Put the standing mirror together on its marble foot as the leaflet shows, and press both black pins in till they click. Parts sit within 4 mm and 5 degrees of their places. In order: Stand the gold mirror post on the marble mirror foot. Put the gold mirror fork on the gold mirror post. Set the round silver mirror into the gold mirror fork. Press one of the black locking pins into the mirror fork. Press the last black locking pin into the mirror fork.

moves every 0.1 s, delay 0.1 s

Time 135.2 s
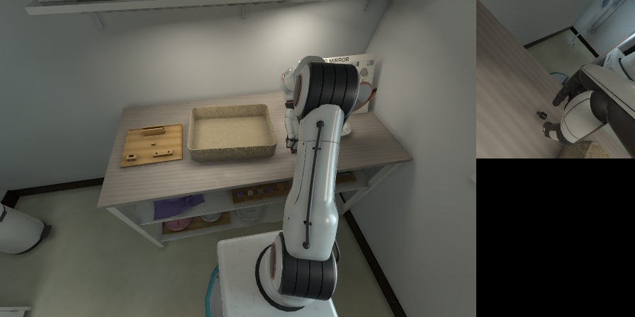C554 R565675396498600505540506409024t521535676i521598678m509561605r486557593l470556585e539560330

R499502500497496497500
hold
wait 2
Rt500498501i500503501
Rt499488503i499515503
Rt500472503i499532502
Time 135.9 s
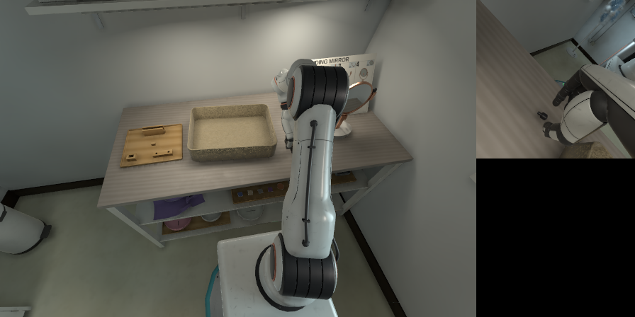C554 R565676396502600501545500411025t521534677i521599678m509561605r486557593l470556585e537563333

Rt500460499i500536499
Rt501468497i501531496
Rt500479496i501517496
hold
Rt500496499
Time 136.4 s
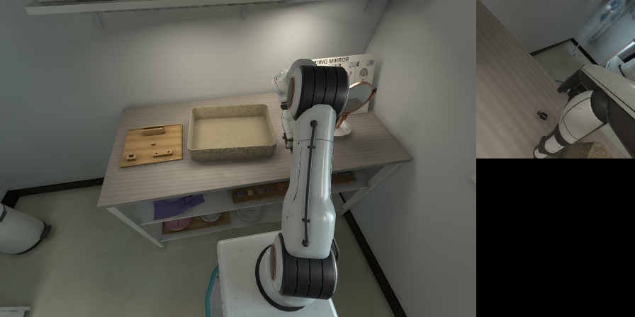C554 R565676396502600501545500411094t521488676i521645677m509561605r486557593l470556585e537563333

hold
Rt500506501i500494501
Rt500513502i500489502
Rt500514501i500489501
Ri500489500
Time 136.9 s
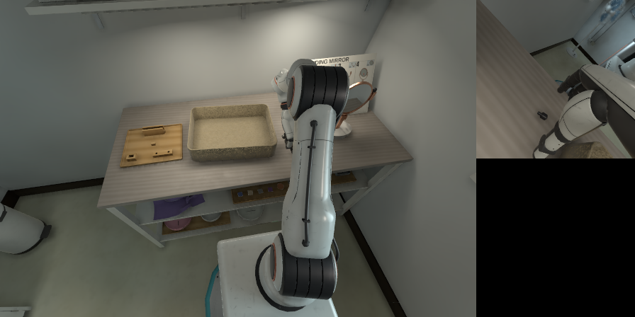C554 R565676396502600501545500411089t521490676i521641678m509561605r486557593l470556585e537563333

Ri500489500
Ri500489500
Rt500502498i500488500
Rt500509500i500489500
Rt500512500i500488494
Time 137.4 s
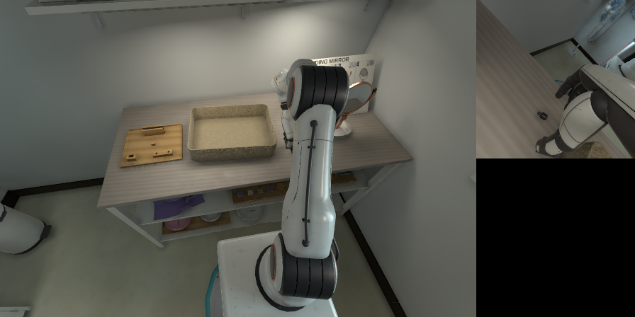C554 R565676396502600501545500411071t521500677i521623678m509561605r486557593l470556585e537563333

Rt500512500i500488486
Rt500511500i502488480
Rt500509497i502490486
Rt500510490i502490493
Rt501511482i501492499
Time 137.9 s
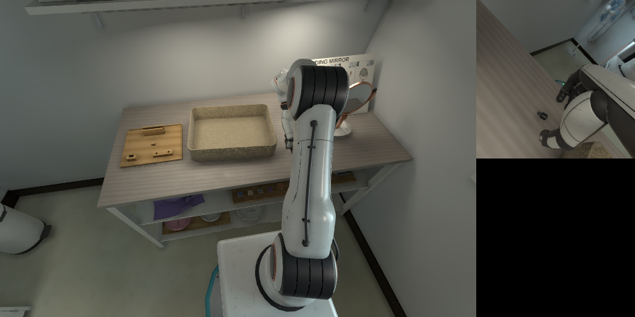C554 R565676396502600501545500411042t521518677i523601660m509561605r486557593l470556585e537563333

Rt501509482
Rt501510488
Rt501510496
Rt501509499
Rt500496502i501497499
